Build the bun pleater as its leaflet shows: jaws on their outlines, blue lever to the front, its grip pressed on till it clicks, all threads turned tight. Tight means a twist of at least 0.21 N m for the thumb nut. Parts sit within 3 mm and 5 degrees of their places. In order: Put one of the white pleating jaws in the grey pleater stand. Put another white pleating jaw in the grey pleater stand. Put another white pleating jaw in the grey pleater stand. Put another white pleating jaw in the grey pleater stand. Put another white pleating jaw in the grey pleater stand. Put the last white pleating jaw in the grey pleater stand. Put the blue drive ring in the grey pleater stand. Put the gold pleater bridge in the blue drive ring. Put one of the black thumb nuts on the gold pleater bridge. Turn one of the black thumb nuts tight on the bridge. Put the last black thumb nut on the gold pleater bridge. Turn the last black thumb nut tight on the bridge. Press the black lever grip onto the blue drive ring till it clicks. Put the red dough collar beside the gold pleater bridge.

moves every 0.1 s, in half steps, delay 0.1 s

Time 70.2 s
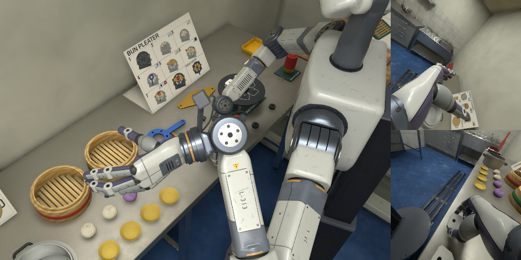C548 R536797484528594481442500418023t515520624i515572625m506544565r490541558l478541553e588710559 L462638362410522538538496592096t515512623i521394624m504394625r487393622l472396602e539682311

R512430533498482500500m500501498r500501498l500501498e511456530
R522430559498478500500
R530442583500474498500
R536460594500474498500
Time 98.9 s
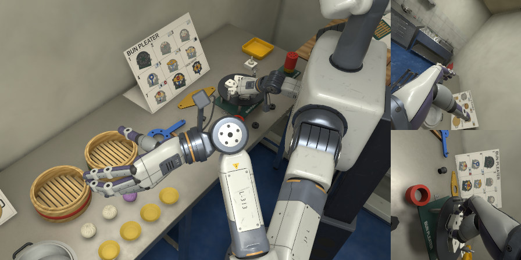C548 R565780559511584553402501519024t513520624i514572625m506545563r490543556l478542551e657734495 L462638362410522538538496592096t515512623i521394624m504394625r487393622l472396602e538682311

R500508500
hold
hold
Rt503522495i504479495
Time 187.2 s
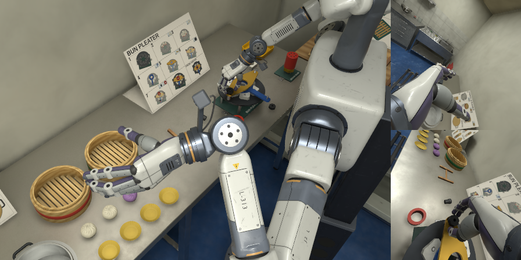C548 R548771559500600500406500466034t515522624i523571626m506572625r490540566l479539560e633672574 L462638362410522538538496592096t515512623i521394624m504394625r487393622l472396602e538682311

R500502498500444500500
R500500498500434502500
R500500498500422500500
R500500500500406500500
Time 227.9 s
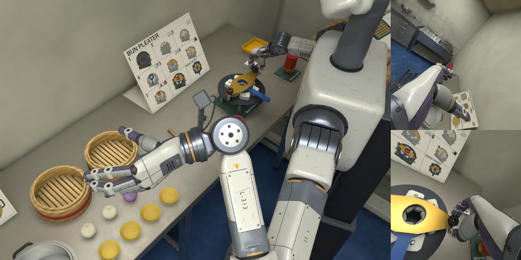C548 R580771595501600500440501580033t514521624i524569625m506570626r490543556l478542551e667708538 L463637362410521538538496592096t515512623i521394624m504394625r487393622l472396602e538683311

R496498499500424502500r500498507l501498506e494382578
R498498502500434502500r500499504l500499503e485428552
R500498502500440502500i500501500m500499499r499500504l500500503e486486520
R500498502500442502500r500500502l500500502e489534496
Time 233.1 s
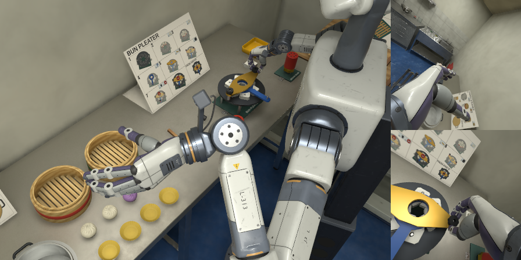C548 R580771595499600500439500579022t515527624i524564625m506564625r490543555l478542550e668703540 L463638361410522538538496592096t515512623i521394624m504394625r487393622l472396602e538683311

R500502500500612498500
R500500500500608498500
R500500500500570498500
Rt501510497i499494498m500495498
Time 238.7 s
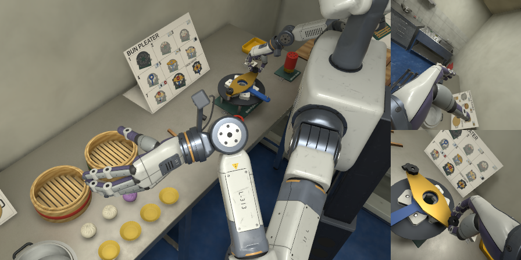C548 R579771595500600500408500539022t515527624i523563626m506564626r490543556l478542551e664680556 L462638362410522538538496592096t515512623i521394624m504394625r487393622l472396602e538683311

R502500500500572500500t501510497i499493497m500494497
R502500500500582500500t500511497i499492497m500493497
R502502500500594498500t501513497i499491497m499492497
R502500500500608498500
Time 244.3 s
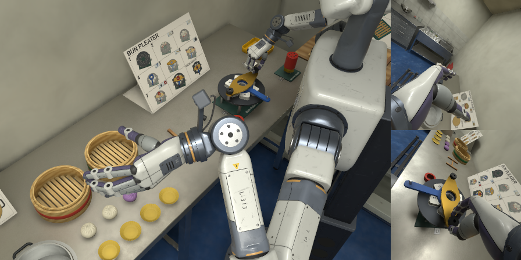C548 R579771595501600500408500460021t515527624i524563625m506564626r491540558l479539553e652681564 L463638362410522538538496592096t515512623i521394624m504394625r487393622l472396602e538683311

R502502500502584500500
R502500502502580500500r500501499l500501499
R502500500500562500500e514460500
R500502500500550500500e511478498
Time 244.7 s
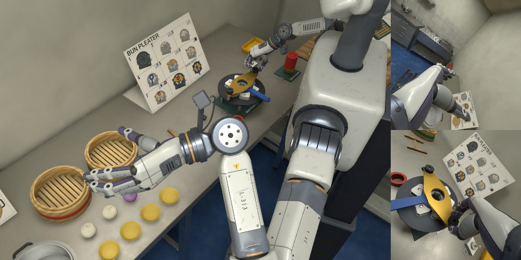C548 R579771595500600500401500514021t515527624i524563625m506564626r490541557l478541552e662681558 L463638361410521538538496592096t515512623i521394624m504394625r487393622l472396602e538683311

R500500500500546500500r500501499l500501499e517506485
R502500498500546502500e525548464
R502500500500556500500e533604429
R502500500500570500500e523640407
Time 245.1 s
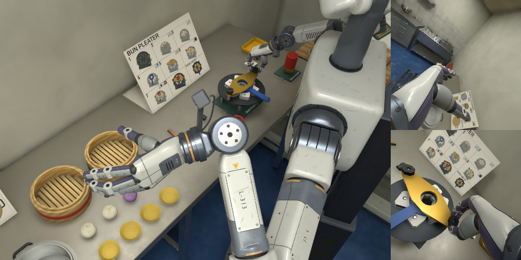C548 R579771595500600500411500545021t515527624i524563625m506564626r490542556l478542551e666682554 L462638362410522538538496592096t515512623i521394624m504394625r487393622l472396602e538683311

R500500500500580500500
R500500500500590500500
R502502500500604498500
R502500500500612498500
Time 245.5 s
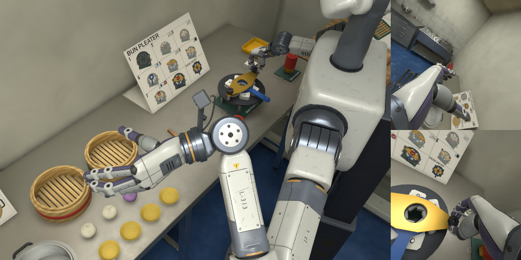C548 R579771595499600500451500587021t515527624i524563625m506564626r490542556l478542551e666709537 L463638362410522538538496592096t515512623i521394624m504394625r487393622l472396602e538683311

R502500500500612498500
R500500500500578498500e424560484
R500500500500534498500t501512497i498494498m500492497
R502500500500504498500t501505499i499498499m500497499
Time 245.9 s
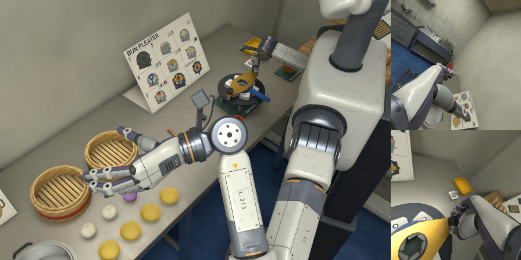C548 R579771595499600500513500599021t515527624i524563625m506564626r490542556l478542551e649730527 L462638362410522538538496592096t515512623i521394624m504394625r487393622l472396602e538683311

R502500500500492498500t501499500i500501500m500501500
R502500500500458498500t501497500i501503500m500503500
R500500500498418500500t500496500i501505500m500505500
R502500498498392500500t500495500i500507500m500507500r500500503l500498503e596398541
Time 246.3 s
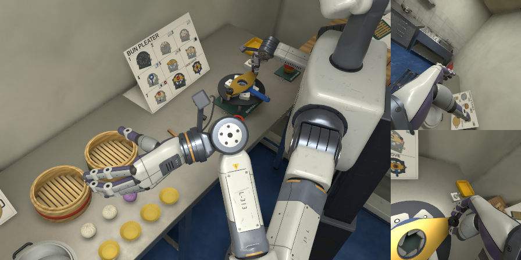C548 R579771595500600500495500600026t516525624i524565625m506566626r490542556l478542551e651728528 L462638362410522538538496592096t515512623i521394624m504394625r487393622l472396602e538683311

R502500500500388500500m500505500r500499503l500499503
R502500500500398502500t500499500r500498507l501498506
R500498500500412502500r500500504l501499503
R498498500500422502500m501499499r500499503l501498503
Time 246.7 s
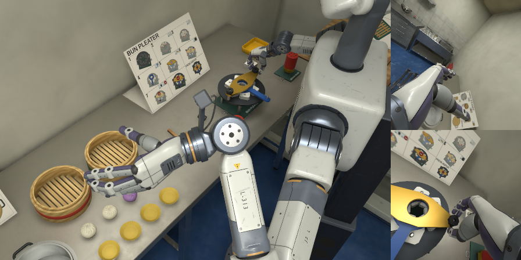C548 R580771595501600500429501571036t515521624i524572625m506572626r490541561l478540555e667706539 L463637362410521538538496592096t515512623i521394624m504394625r487393622l472396602e538683311

R498500500500430502500r500500502l501499503e487392573
R500500502500440500500e482446544
R502500502500444500500r500500502l500500502e486508510
R500500502500442500500r500500502l500500501e488548490
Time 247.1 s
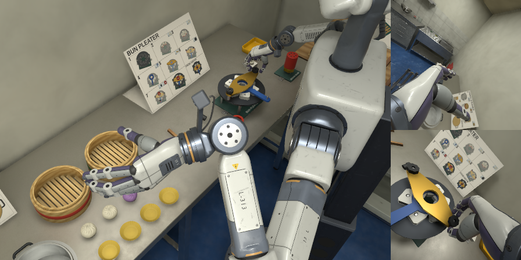C548 R580771595501600500405501531034t515522624i524572625m507571625r490541564l479539558e666686552 L462638362410522538538496592096t515512623i521394624m504394625r487393622l472396602e538683311

R500500500500430502500e476570488
R498500498500414502500r500500502l500500501
R498500498500402500500
R498500500500392500500
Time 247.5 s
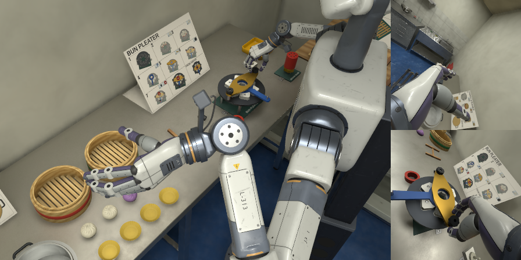C548 R580771594500600500402500478034t515522624i524572625m507571625r490541566l479539559e662697551 L463638361410522538538496592096t515512623i521394624m504394625r487393622l472396602e538683311

R500500500500388498500
R502498502500386498500
R504498503500388498500
R504500501500390498500
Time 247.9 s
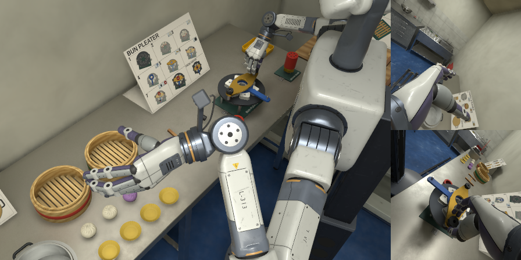C548 R579771594499600500447500415034t515522624i524572625m507571625r490541566l479539560e645697562 L462638362410522538538496592096t515512623i521394624m504394625r487393622l472396602e538683311

R502500500500392498500
R502500500500390498500e428506518
R504500503503388496500
R504502503503386496500e457488513
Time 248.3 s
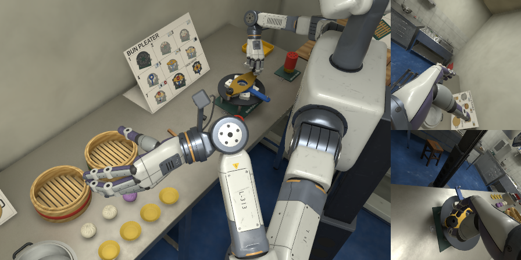C548 R579771594499600499521500402034t515522624i524572625m507571625r490541566l479539560e629699567 L462638362410522538538496592096t515512623i521394624m504394625r487393622l472396602e538682311

R502502500502404498500t500505500i500496500m500496500
R502500502502444498500e486484510
R502500500500478498500t500505500i500496500m500496500
Rt499500500i500496500m500495500
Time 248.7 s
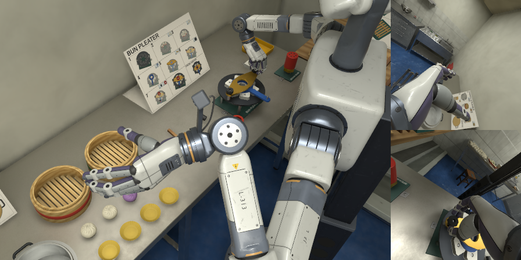C548 R580771595500600500569500428028t516525625i524568625m507568625r490541566l479539560e623696569 L462638362410522538538496592096t515512623i521394624m504394625r487393622l472396602e538683311

Ri500496500
Ri500496500m500495500
Ri500495500m499500500
R500500500500504500500i500495500
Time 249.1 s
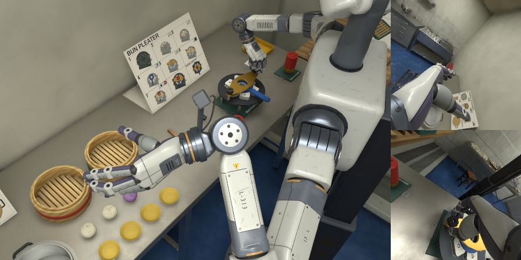C548 R580771595500600500570500428025t515524625i524564625m507564625r490541566l479539560e622696570 L462638362410522538538496592096t515512623i521394624m504394625r487393622l472396602e538683311

R500502502500540500500t500504500i499500500m500498500
R500502500500584500500t501510498i499498499m500495499r500500498l500501499
R500502500500610500500i499497499r500500497l501500497
R500500500500612500500t501510498i499496499m500494498
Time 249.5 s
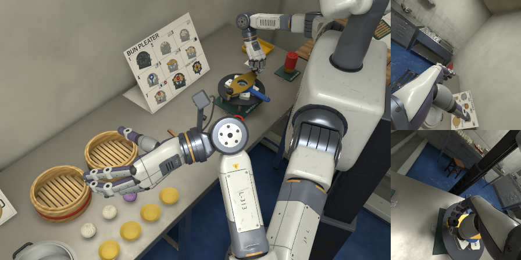C548 R580771595500600500538500408023t515526625i524563625m506564626r490541565l479539559e624696569 L462638362410522538538496592096t515512623i521394624m504394625r487393622l472396602e538683311

R500500500500614502500t501511497i499495498r500500497l501501497e565466497
R500500500502612502500t501512497m500493497r500500497l501500497e573440503
R498500502500592500500t502514497i499494498
R498500502500568500500m499492497r500500497l500500498
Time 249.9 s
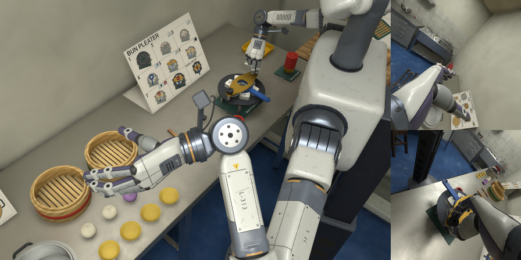C548 R580771594500600500461500408022t514526624i524563625m507564626r490541562l479539555e636690569 L463638362410521538538496592096t515512623i521394624m504394625r487393622l472396602e538683311

R500500502500554502500l500500498
R500500500502552502500t501514496r499500497l500500498e523436506
R500500500502548500500t501513496l500501498
R500500500500546500500e521466498
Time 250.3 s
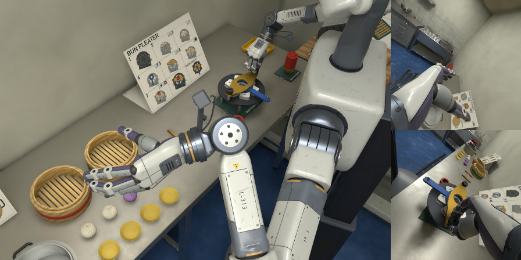C548 R579771595500600500428500430022t515527624i524563625m506564626r490540559l479539553e643679569 L462638362410521538538496592096t515512623i521394624m504394625r487393622l472396602e538683311

R498500500500542500500r500501498e538502482
R500500500500542500500
R502500500500542500500r500501499l500501499e548526470
R502500500502546500500e551530464
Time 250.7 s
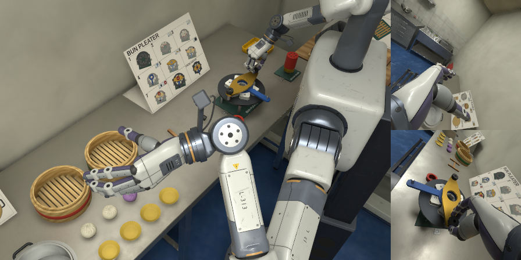C548 R579771595501600500411500455022t515526624i524562625m506563625r490541557l479540552e649676567 L463638362410522538538496592096t515512623i521394624m504394625r487393622l472396602e538683311

R500500500502556500500r500502499
R502500500500564500500
R502500502500568500500e532484481
R502500500500562500500e527490483
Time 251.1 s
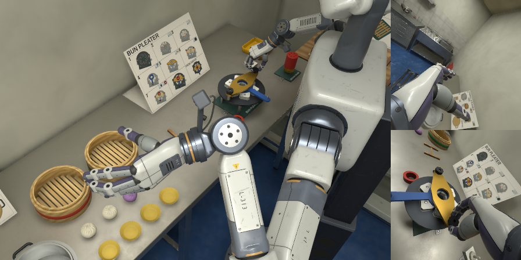C548 R579771595500600500400500495022t515527624i524563625m506564626r490543556l478541551e658678561 L462638362410522538538496592096t515512623i521394624m504394625r487393622l472396602e538683311

R502500500500554500500
R502500500500548500500
R502500500500546500500e523526474
R502500498500548500500e533566451
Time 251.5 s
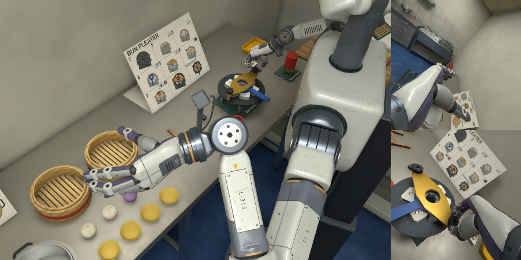C548 R579771595500600500405500532022t515527624i524563625m506564626r490543556l478541551e663678558 L462638362410522538538496592096t515512623i521394624m504394625r487393622l472396602e538683311

R502500500500560500500e533620418
R502500500500572500500
R502500500500582500500t500513497m500491496l500501500
R502500500500596498500
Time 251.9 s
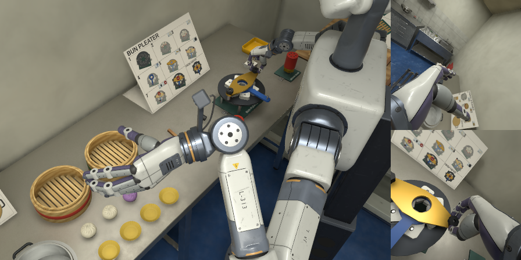C548 R579771595499600500428500570022t515527624i524563625m506564626r490543556l478541551e668698544 L463638362410522538538496592096t515512623i521394624m504394625r487393622l472396602e538683311

R502500500500608498500
R502500500500614498500
R502500498500606500500
R500500498500566498500
